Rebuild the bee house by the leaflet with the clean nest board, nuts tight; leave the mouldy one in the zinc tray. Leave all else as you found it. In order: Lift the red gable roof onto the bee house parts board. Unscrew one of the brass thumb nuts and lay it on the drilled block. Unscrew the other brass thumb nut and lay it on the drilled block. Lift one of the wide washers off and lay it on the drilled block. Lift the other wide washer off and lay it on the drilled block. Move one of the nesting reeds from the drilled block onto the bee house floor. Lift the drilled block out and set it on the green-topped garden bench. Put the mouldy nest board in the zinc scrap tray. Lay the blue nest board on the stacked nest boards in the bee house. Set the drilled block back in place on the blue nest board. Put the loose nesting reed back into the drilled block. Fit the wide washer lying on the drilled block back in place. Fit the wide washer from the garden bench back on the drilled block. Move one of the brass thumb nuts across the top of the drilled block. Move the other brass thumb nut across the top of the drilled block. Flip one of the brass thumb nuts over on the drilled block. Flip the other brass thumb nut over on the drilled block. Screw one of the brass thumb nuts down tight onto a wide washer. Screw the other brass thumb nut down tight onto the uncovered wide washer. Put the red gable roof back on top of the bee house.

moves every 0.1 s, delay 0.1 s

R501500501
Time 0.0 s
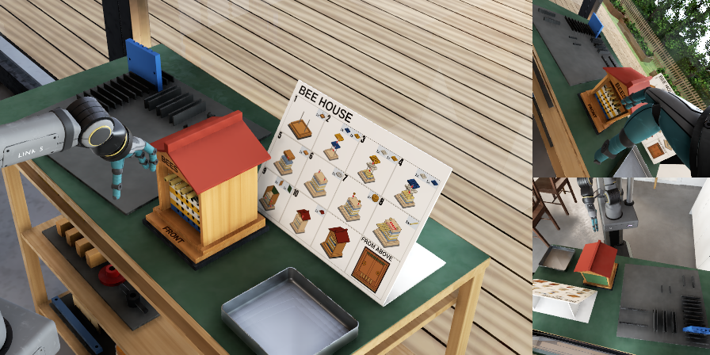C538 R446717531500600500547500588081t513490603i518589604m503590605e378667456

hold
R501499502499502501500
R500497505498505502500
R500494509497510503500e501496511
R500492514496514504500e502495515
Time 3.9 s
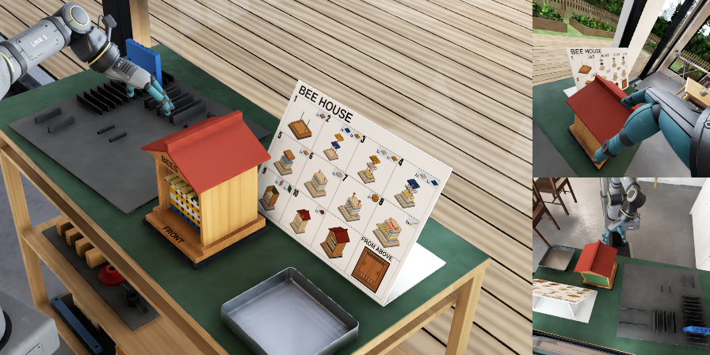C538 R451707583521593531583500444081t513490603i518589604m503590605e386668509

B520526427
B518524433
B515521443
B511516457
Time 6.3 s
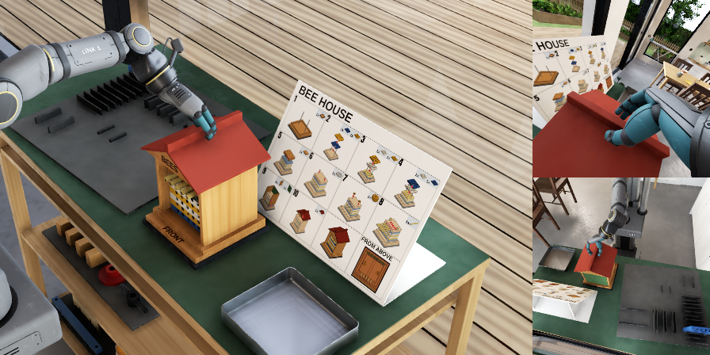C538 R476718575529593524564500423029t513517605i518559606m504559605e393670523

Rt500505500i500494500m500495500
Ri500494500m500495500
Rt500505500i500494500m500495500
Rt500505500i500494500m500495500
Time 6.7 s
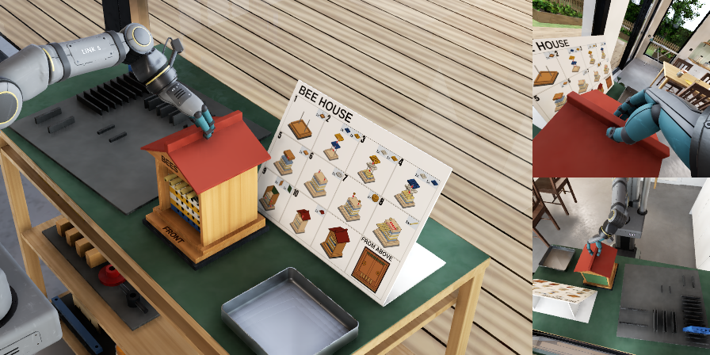C538 R476718575529593524564500423018t513522605i518552606m504553605e393670523

Rt500505500i500499500m500495500
Rt500505500m500494500
Rt500501499i500497499m500499499
Rt501513496i499488496m500496497
Rt502525489i499481492m500492495
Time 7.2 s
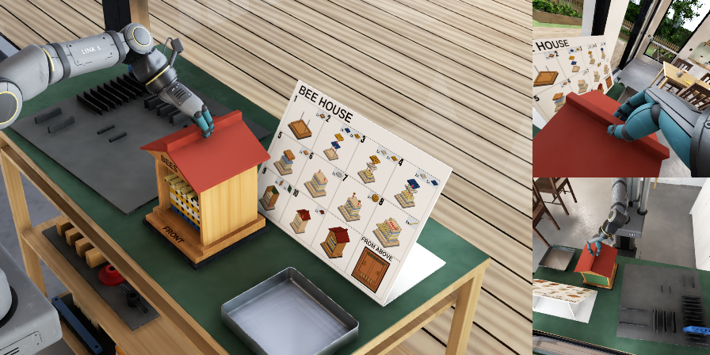C538 R476718575529593524564500423012t513526605i518550606m503550606e393670523

Rt504532484i498477489m501488494
Ri498478489m501489495
hold
hold
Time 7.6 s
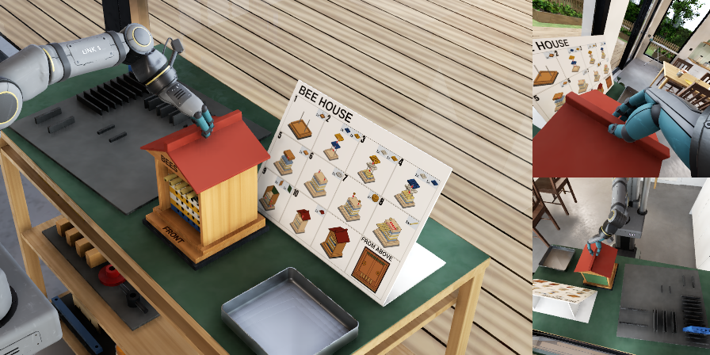C538 R476718575529593524564500423008t513528604i519548605m505549605e393670523

hold
R500487501500499500500
R498476504500497500500
R491473512500491500500
R483479521500484500500
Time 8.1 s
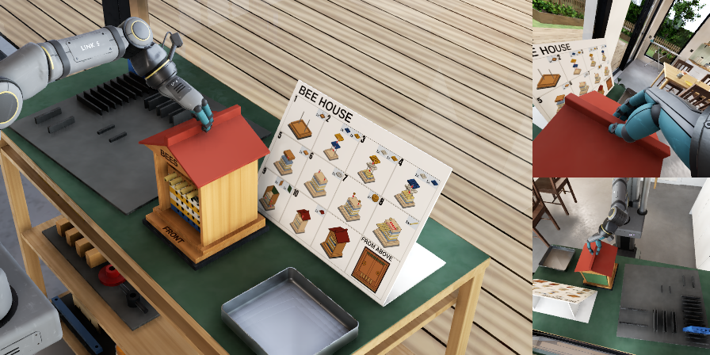C538 R476714576528593524566500424008t513528604i518548605m505549605e393670523

R477489528500479500500
R476494531500477500500
R476498531500476500500
R476499531500476500500
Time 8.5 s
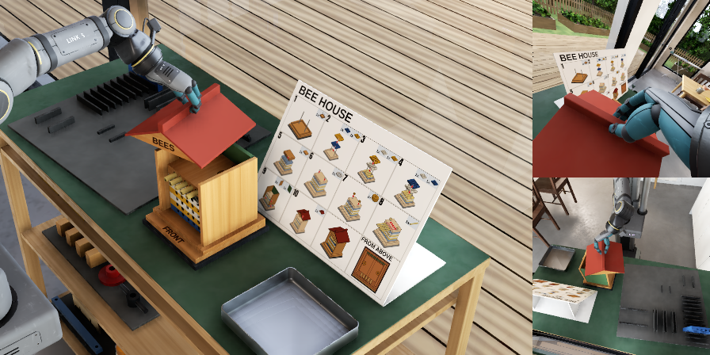C538 R468710586522593530582500443008t513528604i518548605m505549605e390668521

R476499531501476500500
R476499531501477500500
R476498531501477500500
R476499531500476501500
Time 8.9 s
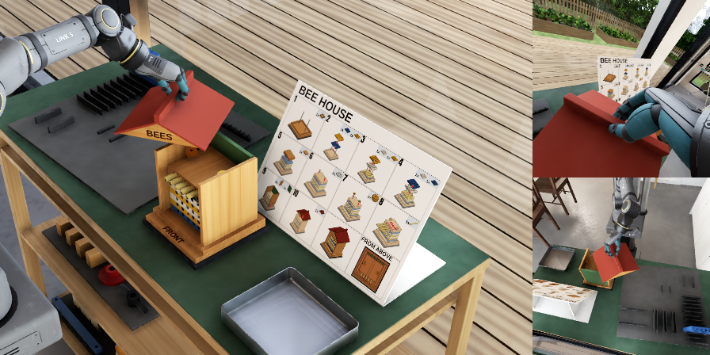C538 R459711597512593535595500468008t512528604i518548605m505549605e388667519

R476498531500476501500
R476499532500476500500
R476499532501476500500
R476500532501476500500
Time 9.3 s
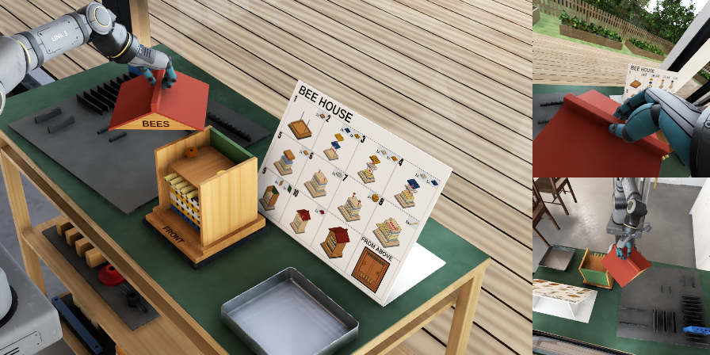C538 R450711609501593537600500497008t512528604i518548605m505549605e387667520

R475504534501477501500t506530485m499488494
R473510536500477500500
R469521541500477500500
R467532544500478500500
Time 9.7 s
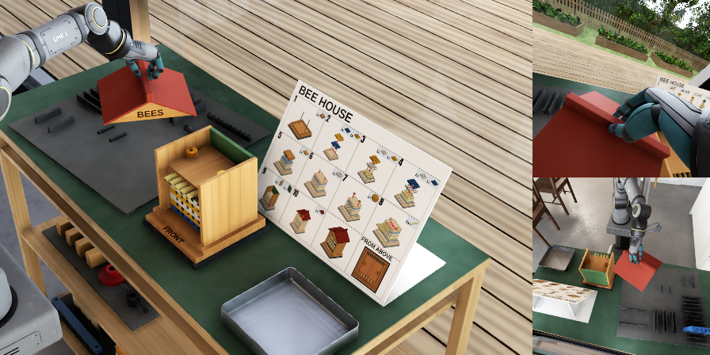C538 R440714622491593536597500526008t513528604i518548606m502548605e389669523

R465541546501480501500
R465546547501481501500
R464548547501482500500
R464549547501482500500
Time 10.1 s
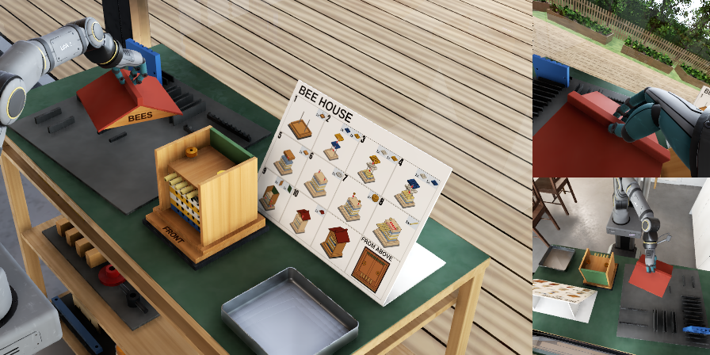C538 R428728638482593532587500549008t514528604i518548606m502548605e392674532

R464549546501483500500
R466547544501483500500
R473543536500486500500
R480537526500490500500
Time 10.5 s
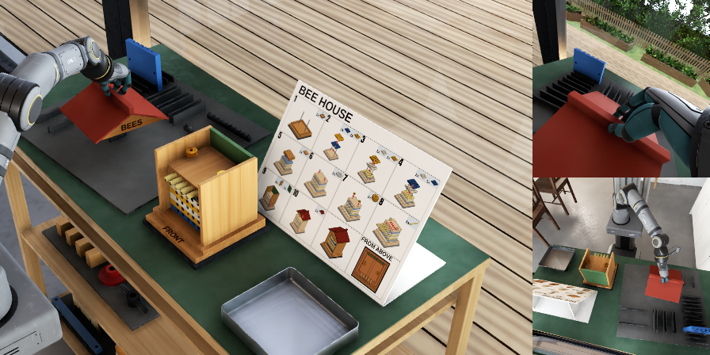C538 R415746654476593528575500566008t514528604i518548606m502548605e395685545

R490530514501494500500
R495525506
R500519501
R500516499t502524490i498482492m502492496
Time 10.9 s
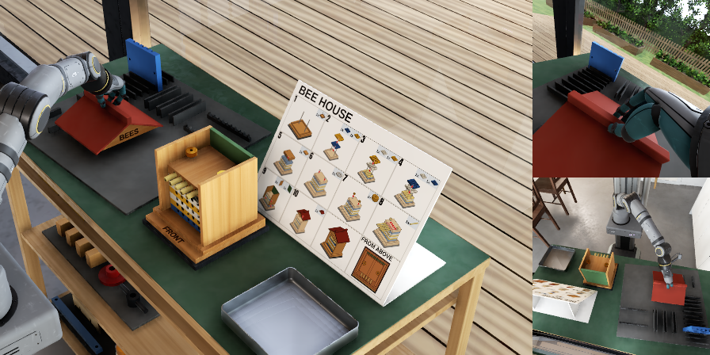C538 R410757660474593526570500572008t514528604i518548606m502548605e395694551

Rt501509498i499494498m501497499
Rt500499500i499501500m500501500
R500501499t500499500i498502500
Rt500499500i499502500m499502500
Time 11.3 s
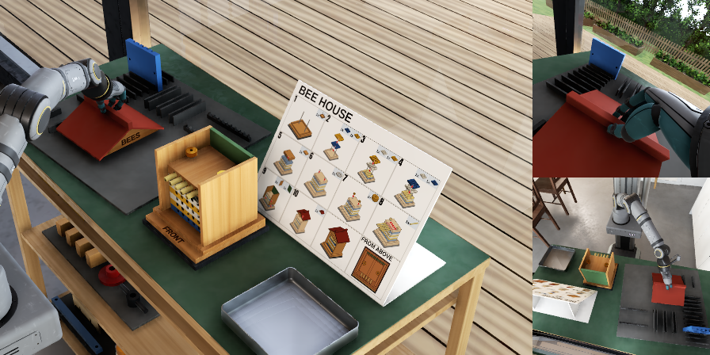C538 R411760660474593527570499571011t514526605i518549606m502549605e395695552

Rt500498500i500502500m499502500
Rt500495499i500507499m499506499
Rt499493500i500509500m501509500
Rt499496500i500507500m502507500
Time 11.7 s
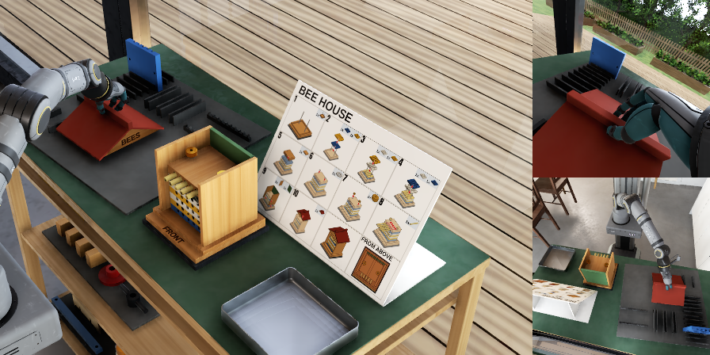C538 R410760660474593526570500571018t514523604i518554605m501553605e395696552

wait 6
R501499499
hold
hold
R501488499
R501477499
